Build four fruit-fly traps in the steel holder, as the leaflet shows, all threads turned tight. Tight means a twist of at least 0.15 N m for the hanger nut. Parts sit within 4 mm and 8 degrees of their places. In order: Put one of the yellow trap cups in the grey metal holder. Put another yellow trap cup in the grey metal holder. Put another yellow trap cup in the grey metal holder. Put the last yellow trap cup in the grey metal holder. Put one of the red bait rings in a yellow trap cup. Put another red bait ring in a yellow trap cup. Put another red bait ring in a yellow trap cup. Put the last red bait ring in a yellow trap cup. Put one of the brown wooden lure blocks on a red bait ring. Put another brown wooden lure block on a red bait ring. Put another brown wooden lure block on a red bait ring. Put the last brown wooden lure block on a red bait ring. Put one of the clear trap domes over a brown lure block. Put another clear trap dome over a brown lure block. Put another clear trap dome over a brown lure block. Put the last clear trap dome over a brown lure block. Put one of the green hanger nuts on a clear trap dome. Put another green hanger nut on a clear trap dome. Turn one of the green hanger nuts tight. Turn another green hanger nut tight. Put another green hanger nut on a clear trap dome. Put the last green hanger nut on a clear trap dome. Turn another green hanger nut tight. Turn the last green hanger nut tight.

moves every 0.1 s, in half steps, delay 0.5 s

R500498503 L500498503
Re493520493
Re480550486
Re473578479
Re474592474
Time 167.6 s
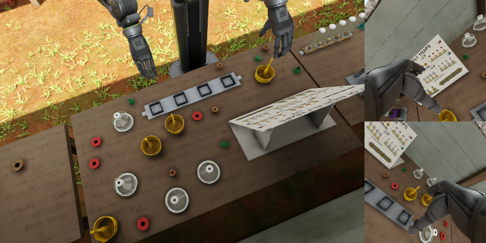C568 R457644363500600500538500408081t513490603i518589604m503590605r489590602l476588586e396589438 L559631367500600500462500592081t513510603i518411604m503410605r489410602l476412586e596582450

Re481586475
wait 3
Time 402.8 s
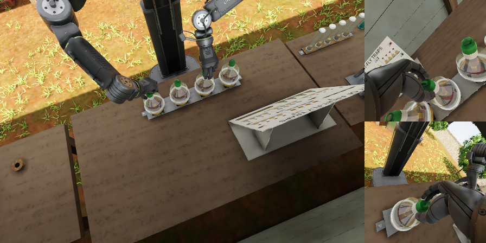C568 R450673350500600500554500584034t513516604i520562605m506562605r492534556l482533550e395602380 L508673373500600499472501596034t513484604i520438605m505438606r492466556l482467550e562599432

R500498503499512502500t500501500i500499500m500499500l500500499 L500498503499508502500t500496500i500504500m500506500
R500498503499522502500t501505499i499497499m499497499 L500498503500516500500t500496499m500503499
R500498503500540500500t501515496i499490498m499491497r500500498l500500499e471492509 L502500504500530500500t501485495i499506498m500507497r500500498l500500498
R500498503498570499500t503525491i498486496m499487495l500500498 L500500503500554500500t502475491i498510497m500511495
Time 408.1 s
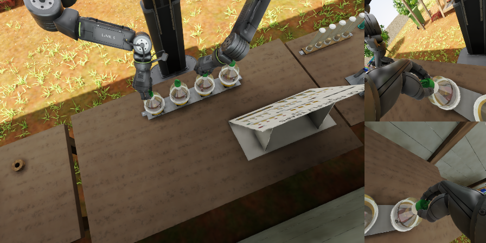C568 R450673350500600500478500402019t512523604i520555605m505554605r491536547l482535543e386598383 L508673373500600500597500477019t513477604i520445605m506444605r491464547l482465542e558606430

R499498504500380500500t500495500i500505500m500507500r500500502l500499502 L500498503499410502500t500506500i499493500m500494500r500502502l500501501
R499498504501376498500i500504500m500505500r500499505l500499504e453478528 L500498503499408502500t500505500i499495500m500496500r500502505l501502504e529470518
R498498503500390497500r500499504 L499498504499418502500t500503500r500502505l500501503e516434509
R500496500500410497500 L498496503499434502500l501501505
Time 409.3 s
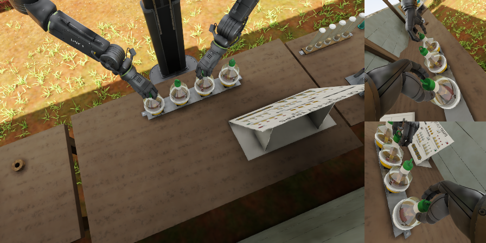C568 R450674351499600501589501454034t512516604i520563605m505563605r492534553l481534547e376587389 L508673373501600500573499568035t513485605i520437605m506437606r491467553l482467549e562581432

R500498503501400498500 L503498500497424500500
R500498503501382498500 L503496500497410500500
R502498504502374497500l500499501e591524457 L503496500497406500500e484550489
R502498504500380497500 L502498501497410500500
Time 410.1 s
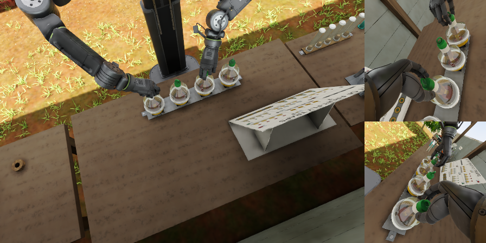C568 R450673350499600500588501547034t513516604i520563605m505563605r492534556l482533550e383602385 L508673373500600501509499600035t513485605i520437605m506437606r491466555l482467550e567597436

hold
hold
L500500503
hold
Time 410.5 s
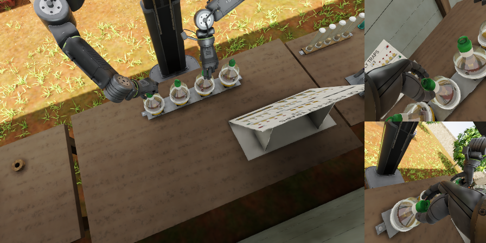C568 R450673350501600501556499583034t513516604i520563605m505563605r492534556l482533550e394602381 L508673373500600500473500596035t513485605i520437605m506437606r491466555l482467550e563599432

hold
L500500503
hold
L500500503
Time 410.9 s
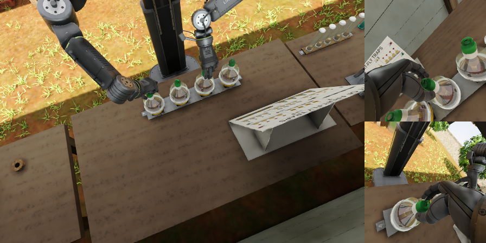C568 R450673350500600500554500584034t513516604i520563605m505563605r492534556l482533550e395602380 L508673373501600500472500596035t513485605i520437605m506437606r491466555l482467550e562599432

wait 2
R499498504498502499500t500504500i500495500m500495500 L500500503500502503500t500494500i500505500m500506500
R501498506498506499500t500510500i500490500m500490500 L500498503500504503500t500489500i500511500
R501498506498508499500t500504500i500498500m500498500 L500498503500506503500t500495500i500506500m500506500
R500498503500510500500t501512497i499495498m500495498r500500498l500501498 L500498503500508500500t500495500i500506500m500506500
R500498503500524500500t502521493i499491497m500491496l501500498 L500500503500518500500t500494498i500503499m499504498
R500498503500542500500t502525491i499487496m500487495r500500497l501500498 L500498503500532500500t501483495i499508498m499507497r500500498l500500498e513486509
R500498503500576500500t502522492l501500498e446488518 L500498503500558500500t502475491i498511496m499509495
R500498503500600500500t503523491m499487495r500500498 L499498502500576500500t501481494i499509497m500507497r500500498l501500498
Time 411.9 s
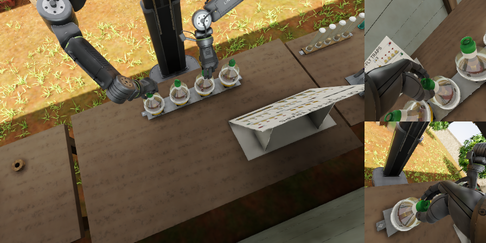C568 R450673351500600500556500583023t513521604i520556605m505557605r492534556l482533550e394601381 L508673373500600500473500596023t513479605i520443606m506442606r491466555l482467550e563599432

R500496503500588500500r500500498l500500498 L500498503499568502500t501479493i499512496m500509497r500500498l501499498
R500496503501560498500r500500498l500500498 L500498503499546502500t502477492i498513496m500510496r500500498
R502496504500536497500r500500498 L502498501499526502500t502475491i498514496m500511496r500500498l500500498
R502498501498524499500 L502498501500518500500t501481494i498511497m500508497r500500498l500500498
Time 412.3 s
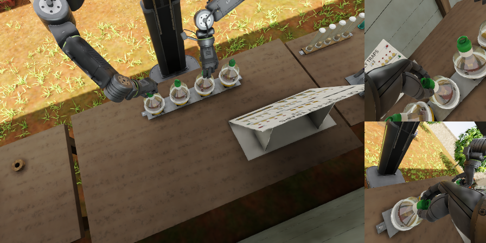C568 R450673350500600500573500568019t512524604i520555604m506557605r492533553l483533548e388601383 L508673373500600501491499600020t513477604i520444606m505445605r491466554l482467549e565597434

R500498503498520499500r500500498l500501498 L502498501500514500500r500500498
R500498503500520500500 L500498503500516500500r500500498l500500498
R499498504500530500500 L500498503500524500500r500499498
R502498504500542500500r500501499l500501499e485482507 L499498504500534500500
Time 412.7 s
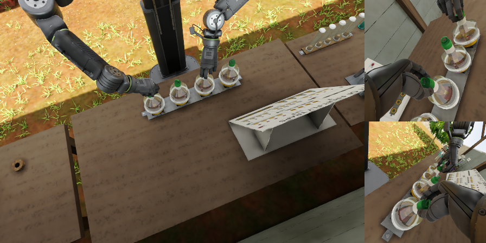C568 R450673350500600500594500534019t513525604i520555604m504557605r492533551l482533546e380599386 L508673373500600500521500598019t513477604i520444605m505445605r492466552l483466547e568594436

R500498503500552500500 L500498503500540500500
R500498503500556500500 L500498503499542502500r500499498l500499499
R500498503500556500500e487478508 L500498503499542502500e484462489
R500498503500556500500i498489497r500501499e487484508 L500498503500542500500e480464486
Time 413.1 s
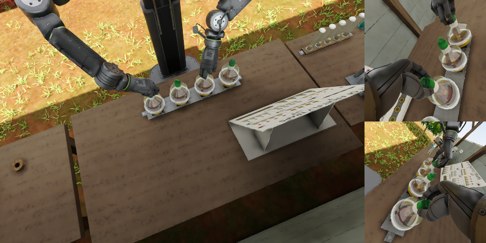C568 R450673350500600500598500520019t513525604i520555604m504557605r492533549l482534544e377598388 L508673373500600501532499595019t513477604i520444606m505445605r492466549l482467544e568592436

R502498504500556500500e487492508 L500498503500542500500e484476489
R502498504498556499500e487500508 L500498500498542499500
R502498504500558497500 L499498502497544500500
R503498502500556497500 L498498503499542502500
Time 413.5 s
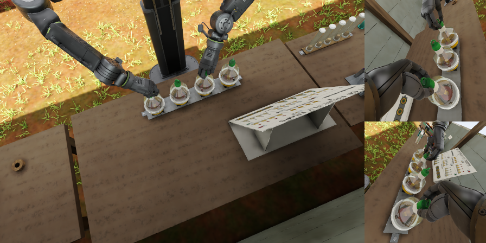C568 R450673350499600500599501488019t513525604i520555604m504557605r492534548l482535543e374594389 L508673373500600501554500584019t513477604i520444606m505445605r492465547l482466543e566587435

R503496502500546500500r499501499 L499498504499536502500
R503496500500534500500 L502498504499526502500
R500496500500524500500 L502498504500520500500
R499498502498522499500 L499498504500516500500
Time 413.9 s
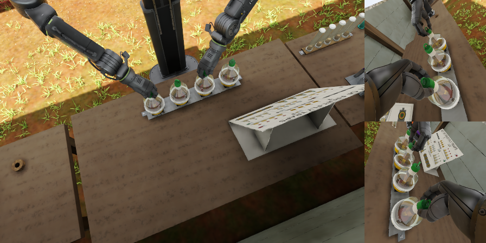C568 R450673351499600500590500457019t512525604i520555605m504557605r492535547l482535543e372593391 L508673373501600500573499569019t513477604i520444606m505445605r492464547l482466543e565586434

R500498503498520499500t507523491 L499498504500514500500
R500498503500520500500 L500498503499514502500
R500498503500520500500 L500498503500514500500
R500498503500520500500 L500498503500514500500
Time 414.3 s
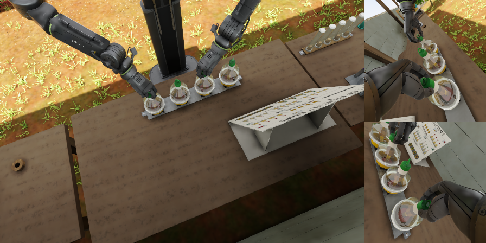C568 R450673350500600500579500438019t510524603i520554605m505557605r491536547l482535543e371595392 L508673373500600500584500555019t513477604i520444606m505445605r492464547l482466543e568595436

R500496503500520500500 L500498503500516500500
R500498503500496500500t508524491 L500498503500496500500
hold
Lt500481494m500507498r500499500l500499500
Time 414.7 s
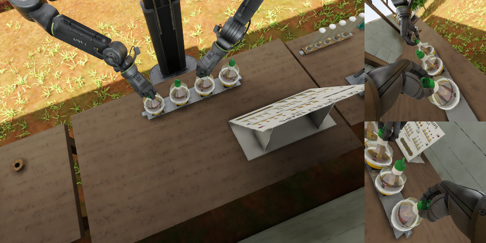C568 R450673350500600500572500431019t510524603i520554605m505557605r491536547l482535543e370597392 L508673373500600500587500549019t513477604i520444606m505445605r492464547l482466543e568598437

hold
hold
Rt508524491i498489496
R500498503500498500500t505515496i499493498m500491497 Lt501488497i499507498m500505498
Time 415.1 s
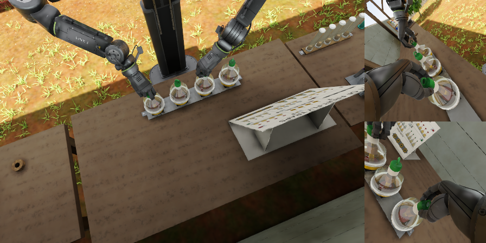C568 R450673350500600500569500427019t510524604i520554605m505557605r491536547l482535543e370597392 L508673373500600501589500545019t513477604i520444606m505445605r492464547l482466543e568598437

R499498502499496502500t501503500i500499500m500498500 L499498504497496500500t500498500i500501500m500501500
R499498502499486502500t500499500i500501500m500501500 L499496504497488500500t500501500i500499500m500499500
R500498503499466502500i500502500m500502500 L499496504498472499500t500501500i500498500m500498500
R500498503502446501500t500499500i500502500m500502500e506488495 L500498503500458500500t500501500i500498500m500498500e483436483
R499498502500434500500t500498500i500503500m500503500e516474484 L502498501500446500500t500502500i500497500m500497500e470420474
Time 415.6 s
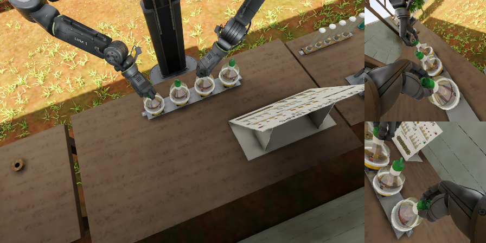C568 R450673350500600500571500429019t511524604i520554605m505557605r491536547l482535543e370597392 L508673373500600501588500547020t512477604i520444606m506445606r492464547l481465543e568598437

R498498499500428500500t500493500i500505500m500505500r500500501l500500501 L499500504500442500500t500506500i500494500m500494500r500501502l500501502e479440485
R500496497498426499500t501494500i500505500m500504500r500499503l501498503 L498498506502440501500t501505500i500496500e503502502
R502496501498410499500t502496500m500501500r500498506l500498504 L498498506502428501500t501503500r500502505l501502505
R504496505500388497500l500499502 L503498502499412502500m500499500r500501504l500500503
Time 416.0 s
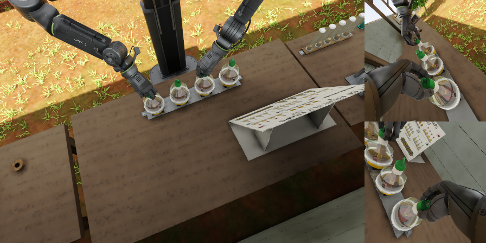C568 R450673351499600500579501439023t511522604i520556605m505559605r491536547l482535543e371596392 L508673373500600500583500556024t512479605i520443606m506443606r492464547l481465543e568593436

R505496506502372497500l500500501 L507496497496396499500l500500503
R505496506502364497500r500500502l501500501 L505494496494390501500r500500503e486568492
R504496505502370497500 L502494497496394499500r500500502e470544477
R502496504502382497500r500500502l500500501e596516460 L500496500497404500500l500500501e458524466
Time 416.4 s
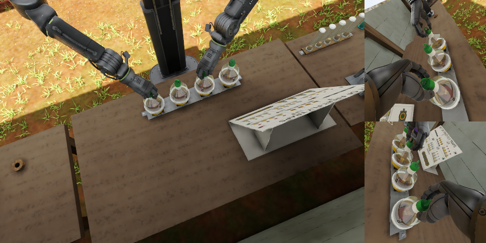C568 R449673350498600500598502482034t512516604i520561605m505563605r491534550l482533545e373595390 L507673374500600502556498583034t512484605i520438606m506437606r492465550l482466545e567589436

R502496504501414498500l500500501 L499498502498430499500r500501501l501501502
R500496503500450500500r500500502l500500501
Ri500501500l500500501
Rl500500501
